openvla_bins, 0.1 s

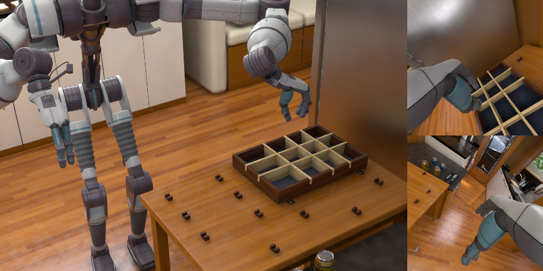R -402 34 1621, 3 86 51, 41 45 -79, 119, tips 21 -14 152, 30 130 154, 6 130 155. L 310 -73 1936, 9 83 55, -89 31 -33, 30, tips 21 -32 153, 30 -83 154, 6 -83 154. Base. Camera 1123, -3 -86 -51

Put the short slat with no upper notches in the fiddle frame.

done
